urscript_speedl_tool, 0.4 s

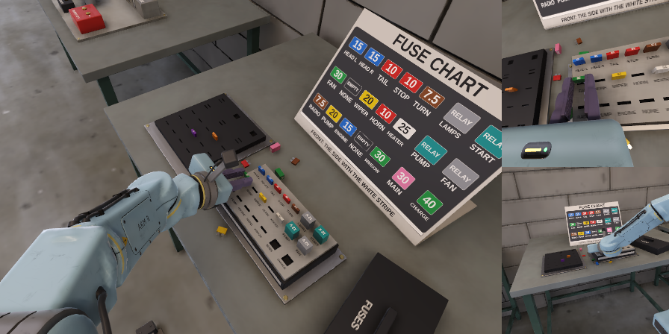R -4 523 390, 75 39 53, 57 1 -82, 17. Base. Camera 585, 1 78 63, 100 -2 0

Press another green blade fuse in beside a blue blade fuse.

speedl(in_tool([-0.025, -0.001, 0.013, 0.00, 0.00, 0.00]), a=5)
rq_move(227)
set_base([0.000, 0.000, 0.000])
